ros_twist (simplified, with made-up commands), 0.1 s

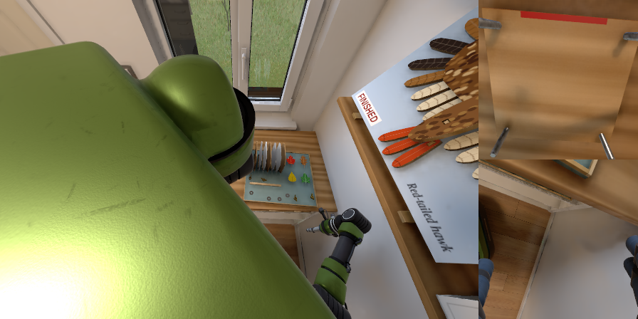R 511 2 829, 26 14 -96, 97 -4 25, 126, tips 0 -75 146, 12 74 147, -12 74 147. L -24 807 862, 0 0 -100, -89 45 0, 126, tips 0 103 127, 12 -102 129, -12 -102 129. Base. Head 64 59. Camera 61 64 1722, 22 46 -86, 90 -43 0

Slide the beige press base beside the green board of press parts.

right_twist: {linear: {x: 0.000, y: 0.000, z: 0.000}, angular: {x: 0.00, y: 0.00, z: 0.00}}
right_gripper: {position: 0.126}
right_thumb: {thumb_x: 0.000, thumb_y: 0.000, thumb_z: 0.000}
right_index: {index_x: 0.000, index_y: 0.000, index_z: 0.000}
right_middle: {middle_x: 0.000, middle_y: 0.000, middle_z: 0.000}
left_twist: {linear: {x: -0.003, y: 0.003, z: -0.122}, angular: {x: 0.00, y: 0.00, z: 0.00}}
left_gripper: {position: 0.126}
left_thumb: {thumb_x: 0.000, thumb_y: 0.000, thumb_z: 0.000}
left_index: {index_x: 0.000, index_y: 0.000, index_z: 0.000}
left_middle: {middle_x: 0.000, middle_y: 0.000, middle_z: 0.000}
cmd_vel: {linear: {x: 0.000, y: 0.000}, angular: {z: 0.00}}
head: {pan: 0.00, tilt: 0.00}
